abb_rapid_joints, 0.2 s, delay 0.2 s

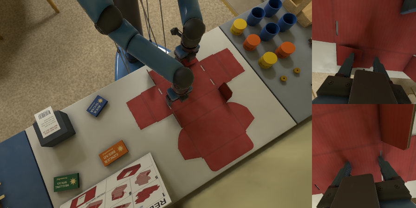R joints -21 16 69 0 -85 24, 496 -55 15, 0 0 -100, -5 -100 0, 80. L joints -25 -6 99 4 -91 23, 363 64 30, -1 -7 -100, -4 -100 8, 56. Torso joints 776. Base. Camera 663 -247 804, -24 12 -96, 53 85 -3
T_ROB_R: MoveAbsJ [-21.1,15.7,69.4,-0.1,-85.0,23.7], vmax, fine, tool0;
T_ROB_R: g_MoveTo 79.9;
T_ROB_L: MoveAbsJ [-25.3,-6.1,98.6,4.1,-91.2,22.9], vmax, fine, tool0;
T_ROB_L: g_MoveTo 56.0;
Set_torso [776.2];
Set_base [0.0,0.0,0.0];

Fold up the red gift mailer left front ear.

T_ROB_R: MoveAbsJ [-21.2,16.2,66.5,-0.2,-82.9,23.9], vmax, fine, tool0;
T_ROB_R: g_MoveTo 80.0;
T_ROB_L: MoveAbsJ [-25.9,-9.1,109.1,3.4,-99.0,23.9], vmax, fine, tool0;
T_ROB_L: g_MoveTo 16.0;
